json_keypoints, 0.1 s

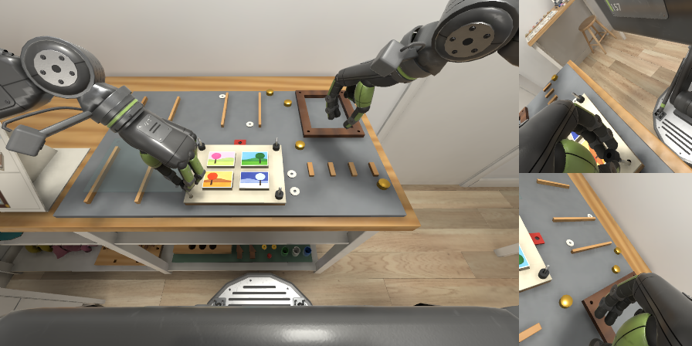R 439 -176 135, -1 -1 -100, 87 49 -2, 22, tips 15 28 124, 24 65 125, 6 66 126, -10 41 66, -21 39 59. L 309 149 85, -1 1 -100, 26 97 0, 9, tips 15 -35 124, 24 -59 125, 5 -57 125, -10 -43 55, -22 -42 51. Base. Head 0 54. Camera 94 0 409, 59 0 -81, 0 -100 0
{"right": {"points": [440.3, -175.5, 255.2, 420.2, -186.6, 135.5, 457.0, -165.8, 134.9], "thumb": [14.8, 28.2, 124.3], "index": [24.2, 65.4, 125.4], "middle": [6.4, 65.8, 125.6], "ring": [-9.6, 40.6, 65.5], "little": [-21.0, 39.0, 59.5]}, "left": {"points": [309.8, 148.2, 204.7, 312.7, 162.6, 84.7, 305.2, 135.1, 84.6], "thumb": [15.1, -34.6, 123.9], "index": [23.8, -58.8, 125.0], "middle": [5.4, -57.3, 125.2], "ring": [-10.1, -43.4, 55.5], "little": [-22.1, -42.2, 50.7]}, "base": [0.0, 0.0, 0.000], "head": [-0.003, 0.942]}

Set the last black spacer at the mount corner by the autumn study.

{"right": {"points": [440.4, -175.5, 255.2, 420.1, -186.7, 135.5, 457.3, -165.7, 134.9], "thumb": [14.8, 28.3, 124.3], "index": [24.3, 65.9, 125.2], "middle": [6.5, 66.1, 125.5], "ring": [-9.6, 40.6, 65.2], "little": [-20.7, 39.0, 59.4]}, "left": {"points": [309.5, 148.3, 199.8, 311.4, 158.6, 79.9, 306.1, 139.3, 79.8], "thumb": [14.7, -44.8, 120.8], "index": [22.6, -53.2, 123.2], "middle": [5.4, -51.7, 122.9], "ring": [-10.3, -43.7, 55.3], "little": [-21.7, -42.2, 50.6]}, "head": [0.000, 0.941]}
